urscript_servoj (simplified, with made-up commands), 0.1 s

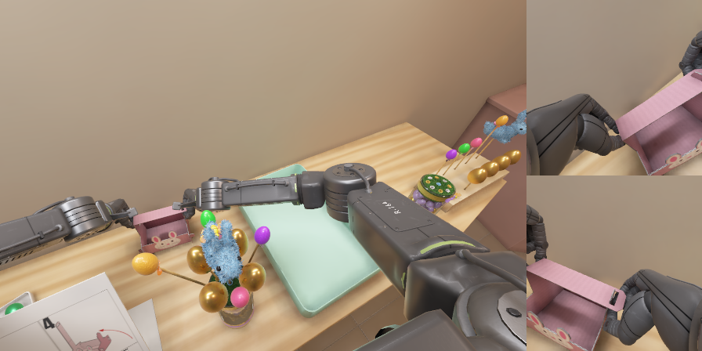R joints 64 20 -92 80 32 -41 93, 590 42 94, 1 46 -89, 100 -2 0, 0, tips 14 31 91, 15 48 92, 5 36 62, -9 33 56, -18 33 50. L joints 85 43 -114 94 43 -44 85, 591 180 118, 1 -12 -99, -100 -6 0, 0, tips 12 -31 105, 13 -48 105, 5 -36 63, -8 -33 55, -18 -33 50. Torso joints 757. Base. Head -21 46. Camera 130 -28 669, 65 -25 -72, -36 -93 0
right: servoj([1.1247, 0.3499, -1.6026, 1.3983, 0.5647, -0.7203, 1.6270])
right: rq_move(255)
right: set_thumb([0.014, 0.031, 0.091])
right: set_index([0.015, 0.048, 0.092])
right: set_middle([0.005, 0.036, 0.062])
right: set_ring([-0.009, 0.033, 0.056])
right: set_little([-0.018, 0.033, 0.050])
left: servoj([1.4874, 0.7471, -1.9841, 1.6486, 0.7433, -0.7702, 1.4833])
left: rq_move(255)
left: set_thumb([0.012, -0.031, 0.105])
left: set_index([0.013, -0.048, 0.105])
left: set_middle([0.005, -0.036, 0.063])
left: set_ring([-0.008, -0.033, 0.055])
left: set_little([-0.018, -0.033, 0.050])
set_torso([0.757])
set_base([0.000, 0.000, 0.0000])
set_head([-0.3666, 0.7963])

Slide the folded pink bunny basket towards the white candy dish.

right: servoj([1.1477, 0.2948, -1.6361, 1.3484, 0.6421, -0.6546, 1.5346])
right: rq_move(254)
right: set_thumb([0.015, 0.030, 0.091])
right: set_index([0.015, 0.047, 0.091])
right: set_ring([-0.008, 0.034, 0.056])
left: servoj([1.4717, 0.8287, -1.9758, 1.7462, 0.6689, -0.8499, 1.5930])
left: set_thumb([0.016, -0.031, 0.105])
left: set_middle([0.005, -0.037, 0.062])
left: set_little([-0.018, -0.033, 0.051])
set_torso([0.758])
set_base([0.000, 0.000, -0.0001])
